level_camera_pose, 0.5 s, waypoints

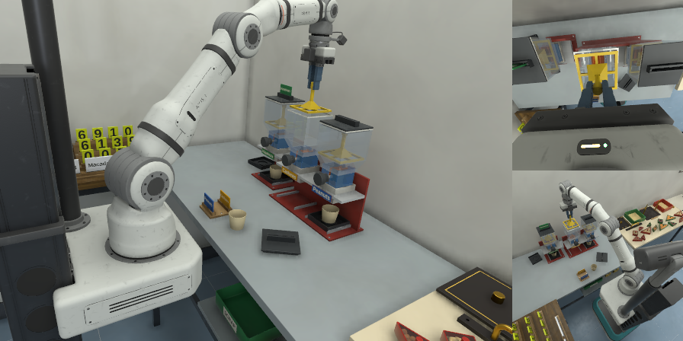R 200 157 1151, 0 100 0, 52 0 -86, 16. Base. Camera 585, 3 38 93, 100 -7 0
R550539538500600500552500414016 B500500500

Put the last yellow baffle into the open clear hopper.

R550554538500600500552500414000
